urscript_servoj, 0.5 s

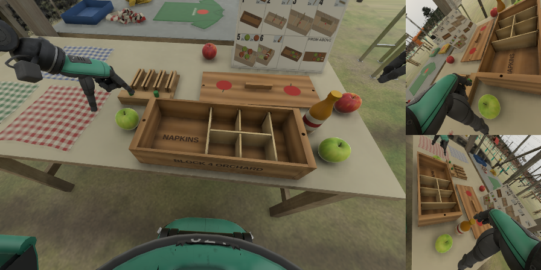R joints 77 109 -53 117 122 -69 -31, 378 -385 255, 1 0 -100, 75 66 1, 96, tips 15 -12 123, 21 106 124, 4 106 125, -13 107 122, -28 104 102. L joints 96 85 -89 115 104 -55 -24, 461 284 133, 0 -1 -100, -66 75 0, 69, tips 15 11 124, 15 -103 125, 6 -44 74, -10 -40 66, -21 -39 59. Torso joints 233. Base. Head 3 49. Camera 135 4 451, 55 3 -83, 5 -100 -1
servoj([1.3437, 1.8955, -0.9192, 2.0449, 2.1333, -1.2109, -0.5339]) # right
rq_move(0) # right
set_thumb([0.015, -0.012, 0.123]) # right
set_index([0.021, 0.106, 0.124]) # right
set_middle([0.004, 0.106, 0.125]) # right
set_ring([-0.013, 0.107, 0.122]) # right
set_little([-0.028, 0.104, 0.102]) # right
servoj([1.6822, 1.4854, -1.5520, 1.9995, 1.8176, -0.9615, -0.4142]) # left
rq_move(72) # left
set_thumb([0.015, 0.011, 0.124]) # left
set_index([0.015, -0.103, 0.125]) # left
set_middle([0.006, -0.044, 0.074]) # left
set_ring([-0.010, -0.040, 0.066]) # left
set_little([-0.021, -0.039, 0.059]) # left
set_torso([0.233])
set_base([0.000, 0.000, 0.0000])
set_head([0.0507, 0.8490])

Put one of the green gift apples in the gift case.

servoj([1.6043, 1.4595, -1.5911, 1.9763, 1.7738, -0.8723, -0.4356]) # left
rq_move(131) # left
set_thumb([0.015, -0.002, 0.126]) # left
set_index([0.015, -0.092, 0.127]) # left
set_middle([0.006, -0.044, 0.073]) # left
set_ring([-0.010, -0.040, 0.065]) # left
set_little([-0.021, -0.040, 0.059]) # left
